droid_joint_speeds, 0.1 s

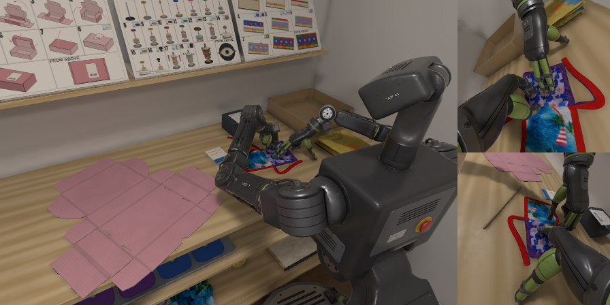R joints 61 43 -59 92 90 -71 -17, 487 -133 761, -20 6 -98, 48 88 -4, 96, tips 16 -28 116, 24 126 113, 5 133 117, -10 38 59, -21 38 55. L joints 62 7 -46 69 63 -80 -26, 562 -29 784, -1 3 -100, -34 94 3, 26, tips 15 -39 124, 21 -80 125, 4 -80 125, -10 -38 58, -21 -38 55. Torso joints 263. Base. Camera -291 546 1466, 75 -34 -57, -40 -91 2

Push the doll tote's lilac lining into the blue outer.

[0.00, 0.00, 0.00, 0.00, 0.00, 0.00, 0.00, 0.00, 0.000, 0.000, 0.000, 0.000, 0.000, 0.000, 0.000, 0.000, 0.000, 0.000, 0.000, 0.000, 0.000, 0.000, 0.000, 0.05, 0.05, 0.08, -0.25, 0.45, -0.22, -0.90, 0.73, 0.000, 0.000, 0.000, 0.000, 0.000, 0.000, 0.000, 0.000, 0.000, 0.000, 0.000, 0.000, 0.000, 0.000, 0.000, 0.000, 0.000, 0.000, 0.00]
